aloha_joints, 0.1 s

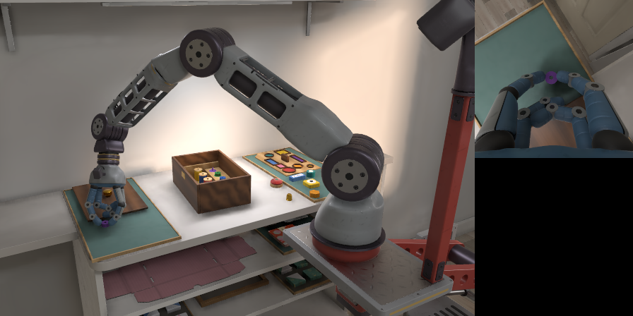R joints 49 51 81 28 60 -37, 783 -408 27, 22 38 -90, 87 -49 1, 17, tips 19 -20 147, 18 12 147, -18 -20 97, -18 8 126. Torso joints 359. Base. Camera 953 686 601, -43 -83 -35, -89 46 0
[0.863, 0.889, 1.414, 0.489, 1.056, -0.647, 0.13, 0.019, -0.020, 0.147, 0.018, 0.012, 0.147, -0.018, -0.020, 0.097, -0.018, 0.008, 0.126, 0.359, 0.000, 0.000, 0.000]

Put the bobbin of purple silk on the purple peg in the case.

[0.863, 0.831, 1.419, 0.439, 1.089, -0.685, 0.10, 0.019, -0.018, 0.146, 0.018, 0.011, 0.146, -0.018, -0.022, 0.097, -0.018, 0.013, 0.123, 0.359, 0.000, 0.000, 0.000]
